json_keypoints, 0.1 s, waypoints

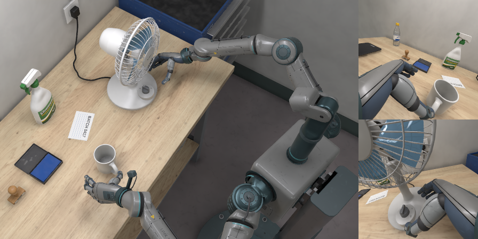R 696 13 89, -5 79 -61, 100 6 -1, 80, tips 15 0 122, 21 94 121, 4 95 123, -13 95 119, -28 94 102. L 482 456 112, 66 -43 -62, -55 -84 0, 93, tips 15 10 122, 21 -103 119, 4 -105 123, -13 -106 119, -28 -102 98. Camera -88 747 1517, 34 -39 -85, -70 -72 5
{"right": {"points": [702.5, -82.1, 161.5, 646.1, 10.1, 89.3, 745.8, 16.3, 88.4], "thumb": [14.6, -0.2, 122.1], "index": [21.0, 94.2, 121.3], "middle": [3.8, 95.1, 122.5], "ring": [-12.9, 95.4, 119.0], "little": [-28.0, 94.2, 102.2]}, "left": {"points": [402.8, 507.6, 186.6, 450.9, 408.7, 112.4, 512.8, 503.4, 112.5], "thumb": [15.0, 9.7, 122.0], "index": [21.3, -103.4, 119.0], "middle": [4.0, -105.0, 122.9], "ring": [-12.5, -105.6, 119.4], "little": [-28.3, -101.6, 98.4]}}

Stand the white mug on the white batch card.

{"right": {"points": [702.5, -82.1, 161.3, 646.1, 10.1, 89.1, 745.8, 16.3, 88.2], "thumb": [14.7, -0.2, 122.1], "little": [-27.9, 93.8, 102.8]}, "left": {"points": [423.6, 482.3, 176.1, 471.7, 383.3, 101.9, 533.6, 478.0, 102.1], "index": [21.3, -103.4, 119.1], "middle": [4.0, -104.9, 122.9]}}
